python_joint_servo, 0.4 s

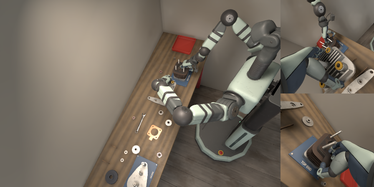R joints 124 5 45 115 40 16 -1, 468 -26 128, -9 -2 -100, 97 24 -9, 21, tips 14 16 90, 13 64 92, 5 37 56, -9 34 50. L joints 147 49 26 107 23 -41 -97, 465 223 251, 0 0 -100, -24 97 0, 81, tips 14 12 102, 17 -97 98, 3 -97 100, -11 -98 98. Torso joints 775. Base. Camera 51 688 1393, 41 -24 -88, -76 -63 -18
right.servo_j([2.172, 0.095, 0.782, 2.007, 0.690, 0.280, -0.019])
right.gripper.move(0.021)
right.move_thumb(0.014, 0.016, 0.090)
right.move_index(0.013, 0.064, 0.092)
right.move_middle(0.005, 0.037, 0.056)
right.move_ring(-0.009, 0.034, 0.050)
left.servo_j([2.564, 0.854, 0.459, 1.866, 0.406, -0.707, -1.698])
left.gripper.move(0.081)
left.move_thumb(0.014, 0.012, 0.102)
left.move_index(0.017, -0.097, 0.098)
left.move_middle(0.003, -0.097, 0.100)
left.move_ring(-0.011, -0.098, 0.098)
torso.move(0.775)
base.move(0.000, 0.000, 0.000)

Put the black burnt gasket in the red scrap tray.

right.servo_j([2.209, 0.096, 0.791, 2.065, 0.705, 0.357, 0.025])
right.gripper.move(0.006)
right.move_thumb(0.014, 0.026, 0.089)
right.move_index(0.015, 0.051, 0.088)
right.move_middle(0.005, 0.038, 0.052)
right.move_ring(-0.009, 0.035, 0.047)
left.servo_j([2.567, 0.854, 0.459, 1.867, 0.407, -0.709, -1.697])
left.move_thumb(0.012, -0.014, 0.105)
left.move_index(0.017, -0.081, 0.103)
left.move_middle(0.004, -0.087, 0.102)
left.move_ring(-0.011, -0.095, 0.099)
